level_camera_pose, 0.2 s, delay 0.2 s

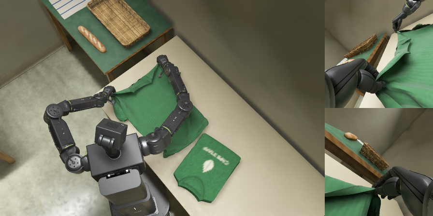R -99 1956 1194, -21 89 41, -41 -45 79, 0, tips 12 36 106, 22 42 105, 3 42 107, -11 38 103, -23 40 92. L -390 1956 956, 17 97 15, -19 19 -96, 0, tips 15 -33 104, 17 -43 106, 5 -40 106, -11 -38 102, -23 -75 92. Base. Camera 2030, -4 92 40, 100 4 0
R475989548479589541459455579000t500500500i500500500m500500500r500500500l500500500 L402989489517597515481519404000t500500500i500500500m500500500r500500500l500500500 B500500500

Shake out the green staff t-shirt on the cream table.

R472994552481591538458457580000t503525490i494487494m501491495r500501500l500501500 L399994493517598511480515403000t500483493i499511496m499507496r500499500l501500500
